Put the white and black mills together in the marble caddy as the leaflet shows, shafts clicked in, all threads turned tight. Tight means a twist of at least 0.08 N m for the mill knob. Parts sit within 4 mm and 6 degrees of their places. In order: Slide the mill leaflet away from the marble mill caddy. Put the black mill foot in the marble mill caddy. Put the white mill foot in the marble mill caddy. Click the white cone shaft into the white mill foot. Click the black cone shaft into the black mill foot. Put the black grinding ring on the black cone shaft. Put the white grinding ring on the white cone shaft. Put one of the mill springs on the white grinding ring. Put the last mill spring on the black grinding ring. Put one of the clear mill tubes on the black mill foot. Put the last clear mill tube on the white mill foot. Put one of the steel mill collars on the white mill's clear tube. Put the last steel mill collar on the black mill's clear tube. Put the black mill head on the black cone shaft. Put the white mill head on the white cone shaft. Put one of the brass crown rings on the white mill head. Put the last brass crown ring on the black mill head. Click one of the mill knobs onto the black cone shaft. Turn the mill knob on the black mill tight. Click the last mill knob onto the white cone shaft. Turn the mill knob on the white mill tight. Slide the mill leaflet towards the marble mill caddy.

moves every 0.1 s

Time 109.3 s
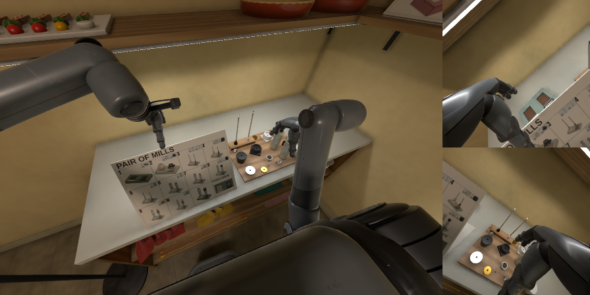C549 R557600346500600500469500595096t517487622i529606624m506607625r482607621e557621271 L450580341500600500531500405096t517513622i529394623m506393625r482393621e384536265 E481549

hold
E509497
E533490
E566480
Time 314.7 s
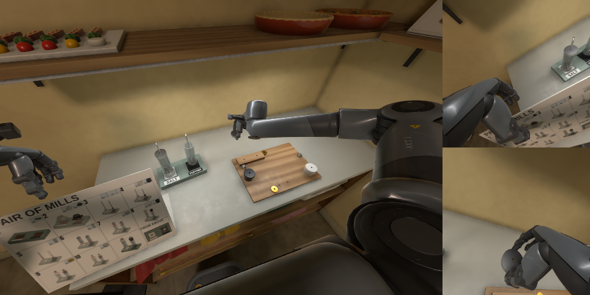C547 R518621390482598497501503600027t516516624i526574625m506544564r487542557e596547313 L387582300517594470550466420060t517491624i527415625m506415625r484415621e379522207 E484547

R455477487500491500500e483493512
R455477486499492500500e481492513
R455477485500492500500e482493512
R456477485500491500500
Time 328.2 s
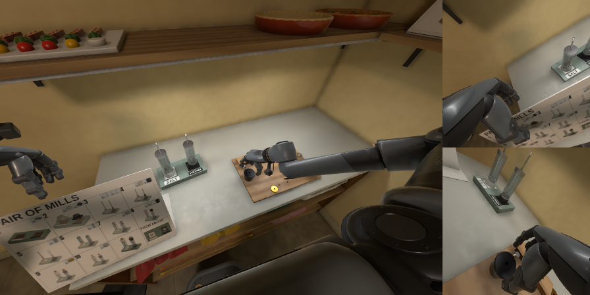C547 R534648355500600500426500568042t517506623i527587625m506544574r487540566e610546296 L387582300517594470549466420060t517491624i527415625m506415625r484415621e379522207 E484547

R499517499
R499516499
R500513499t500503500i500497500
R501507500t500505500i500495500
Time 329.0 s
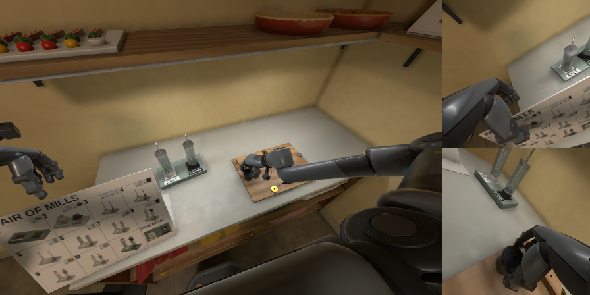C547 R534655355500600500426500568034t517511623i527580625m506544574r487540566e610553297 L387582300517594470550466420060t517491624i527415625m506415625r484415621e379522207 E484547

Rt500499500i500499500
Rt500503500i500496499m500500499r500500499
Rt500508500i499492499m500500497r500500497
R500498500t501510500i500491499
R499492501m500500497r500500497
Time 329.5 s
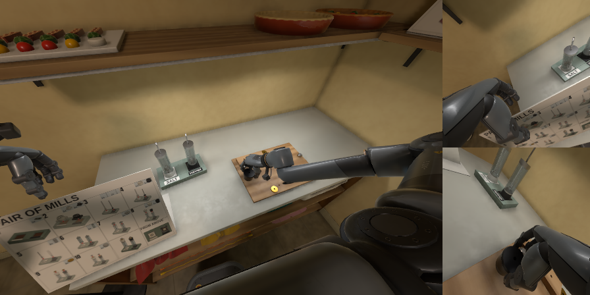C547 R534655355500600500426500568032t516512623i526578625m506544572r487540564e610552297 L387582300517594470549466420060t517491624i527415625m506415625r484415621e379522207 E484547

R496485501t501511499i499489499m500500497r500500497
R488479504500503500500m500500497r500500497
R479474508500507500500m500500497r500500497
R469470511500509500500
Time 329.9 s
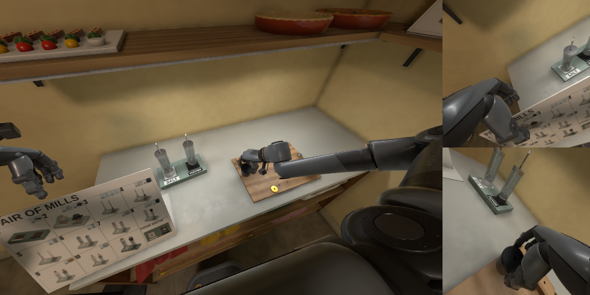C547 R529646357500600500430500571031t516513624i526578625m506544568r487540560e609549298 L387582300517594470550466420060t517491624i527415625m506415625r484415621e379522207 E484547

R464467512500509500500t502511499m500500497r500501497
R462466513500509500500
R462465513500508500500t503511499m500500497e482494520
R462465512500507500500m500501498r500501499e480492522
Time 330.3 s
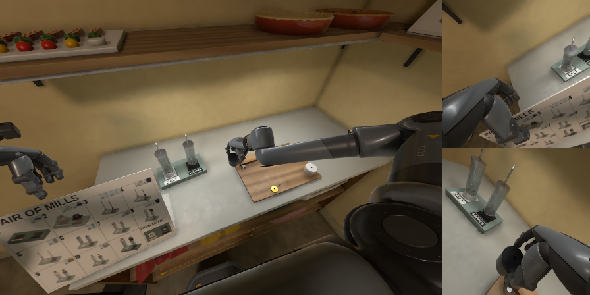C547 R513631362500600500440500580031t516513624i526578625m506544565r487541557e602547306 L388582300517594470549466420060t517491624i527415625m506415625r484415621e379522207 E484547

R464465512500506500500
R464464512500507500500
R463464512500507500500
R463463512500508501500
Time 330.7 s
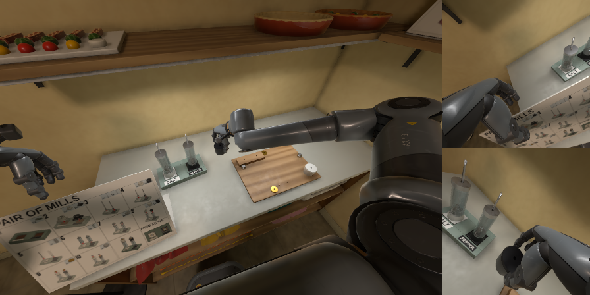C547 R497617368501600500449501586032t517513624i526578625m506545564r487542557e592545315 L387583300517594470550466420060t517491624i527415625m506415625r484415621e379522207 E484547

R464463512501509501500
R465463513501509500500e467490518
R467463513500509500500e466487516
R470466511500509500500e468488513
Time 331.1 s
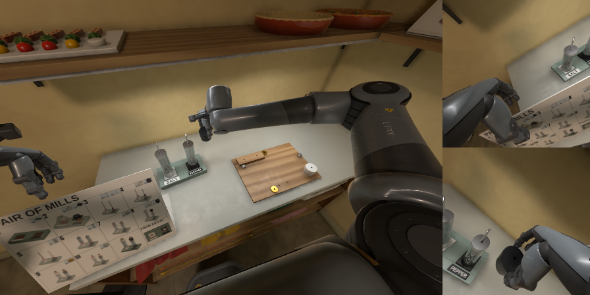C547 R482600374500600500461500592032t517513624i526578625m506545564r487542557e578541323 L388582300517594470550466420060t517491624i527415625m506415625r484415621e379522207 E484547

R473471509500508500500
R480481505501506500500
R486489501501503500500
R493496500
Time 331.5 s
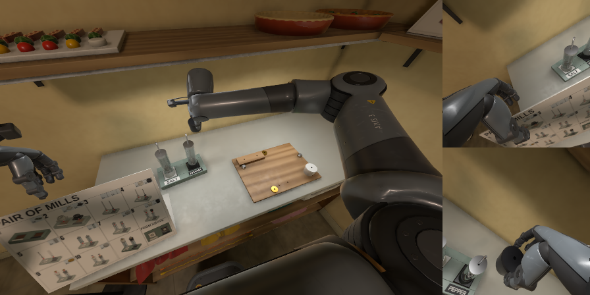C547 R472592376501600500470500595032t517513624i526578625m506545564r487542557e568538327 L388583300517594470550466420060t517491624i527415625m506415625r484415621e379522207 E484547

hold
hold
hold
hold
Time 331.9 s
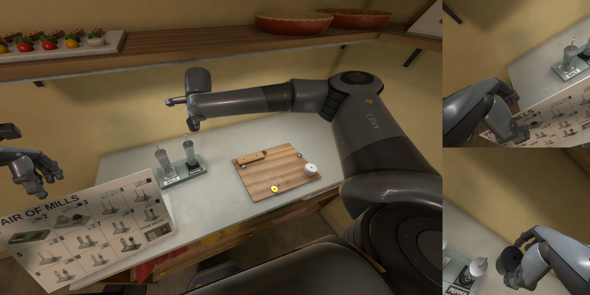C547 R472591376501600500470500595032t517513624i526578625m506545564r487542557e567538327 L387583300517594470549466420060t517491624i527415625m506415625r484415621e379522207 E484547

hold
R499500499
R497500498
R496500497
R495500497
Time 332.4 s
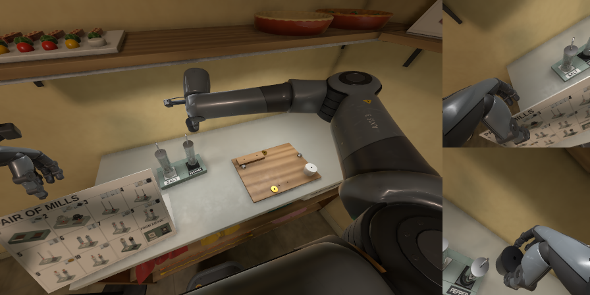C547 R471592376501600500469500595032t517513624i526578625m506545564r487542557e566538327 L387583300517594470549466420060t517491624i527415625m506415625r484415621e379522207 E484547

R495500497
R495500497
R495500497
R496500497
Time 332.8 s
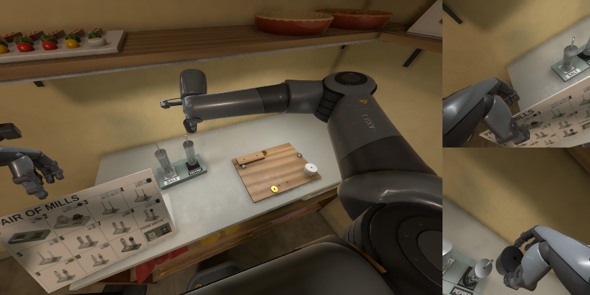C547 R468592374501600500470500595032t517513624i526578625m506545564r487542557e565539327 L388583300517594470549466420060t517491624i527415625m506415625r484415621e379522207 E484547

R496500497
R495501497
R495501497
R495500497
